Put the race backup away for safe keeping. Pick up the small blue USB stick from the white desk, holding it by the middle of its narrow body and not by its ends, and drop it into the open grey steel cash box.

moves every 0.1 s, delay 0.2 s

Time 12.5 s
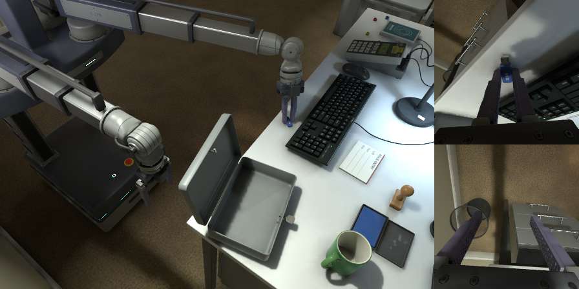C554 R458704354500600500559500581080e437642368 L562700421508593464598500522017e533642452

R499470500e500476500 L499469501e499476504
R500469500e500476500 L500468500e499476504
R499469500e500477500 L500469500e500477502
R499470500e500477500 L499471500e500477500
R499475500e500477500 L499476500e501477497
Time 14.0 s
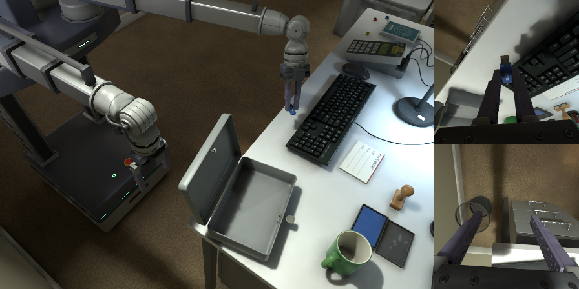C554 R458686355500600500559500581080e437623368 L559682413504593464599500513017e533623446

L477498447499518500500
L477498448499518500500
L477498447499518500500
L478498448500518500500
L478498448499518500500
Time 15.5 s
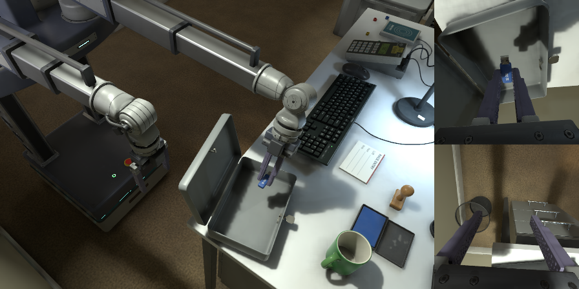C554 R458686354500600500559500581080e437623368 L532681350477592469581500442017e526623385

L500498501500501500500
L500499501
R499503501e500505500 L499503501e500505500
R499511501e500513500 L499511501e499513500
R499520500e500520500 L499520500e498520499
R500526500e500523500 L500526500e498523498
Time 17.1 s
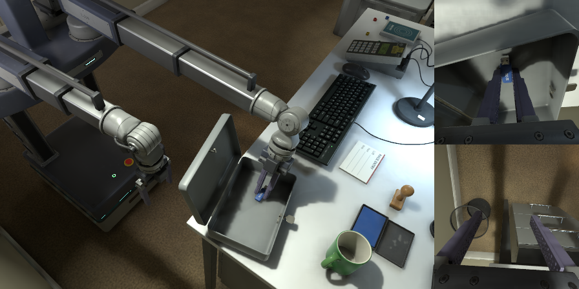C554 R458705354500600500559500581080e437642368 L532700350477592469581500441017e527642385

hold
hold
hold
hold
hold
hold
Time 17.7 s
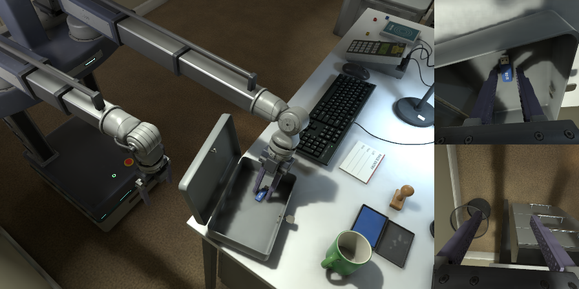C554 R458705354500600500559500581080e437642368 L532700350477592469581500441038e527642385

hold
R500498501 L499498500
R500493501e500495500 L499493500e499495500
R500486500e500488500 L499486500e499488500
R499478500e500481500 L499478501e500481501
R499472500e500477500 L499472501e501477503
R499469501e500476500 L500468501e502476504
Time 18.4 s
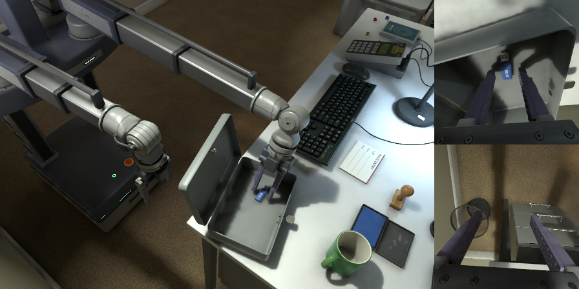C554 R458701354500600500559500581080e437637368 L532697350477592469581500441038e527637385

R500468501e500477500 L500468500e502477504
R500469501e500477500 L499469500e500477502
R499469500e500477500 L499471500e499477501
R499469500e500477500 L499470500e499477501
R499469500e500477500 L499471500e499477500
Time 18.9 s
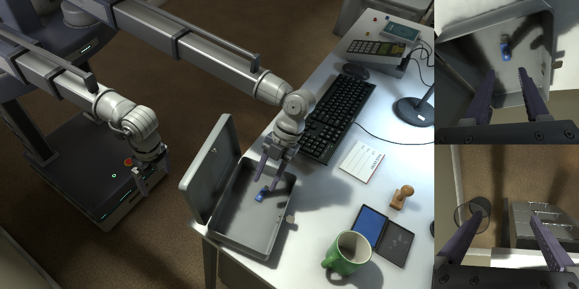C554 R458689355500600500559500581080e437624368 L532683350476591468581500441038e527624386

R500471501e500477500 L499473500e499477500
R500476501e500478500 L499478501e497478498
R499485501e500486500 L500486501e498486499
R499494500
hold
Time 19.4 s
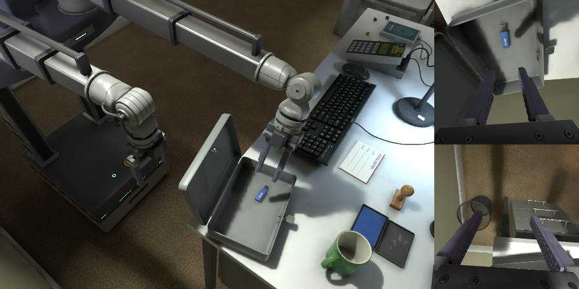C554 R458677355500600500559500581080e437613369 L532672350477592469581500441038e527613385

hold
hold
L499498500
hold
hold
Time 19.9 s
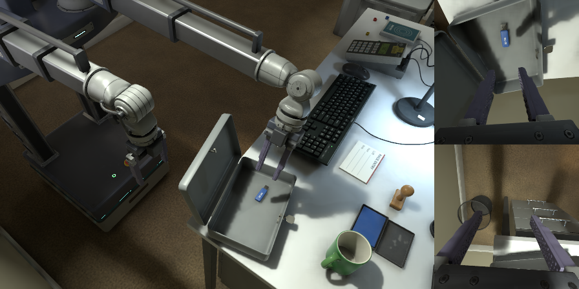C554 R458676354500600500559500581080e437614368 L532672350477592469581500441038e527614385

hold
hold
hold
hold
hold
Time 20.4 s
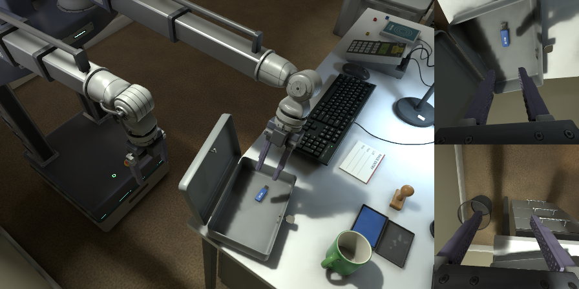C554 R458676354500600500559500581080e437614368 L532672350477592469581500441038e527614385

done
